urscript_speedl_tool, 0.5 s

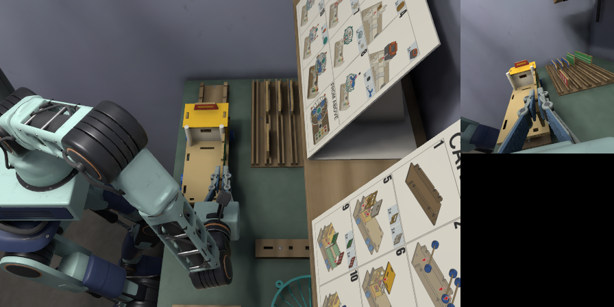R -86 926 586, 3 31 95, 100 0 -3, 5. Base. Camera 1024, -6 82 57, 100 7 0

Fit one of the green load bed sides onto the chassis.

speedl(in_tool([-0.017, 0.000, 0.014, 0.00, 0.00, 0.00]), a=5)
rq_move(255)
set_base([0.000, 0.000, 0.000])
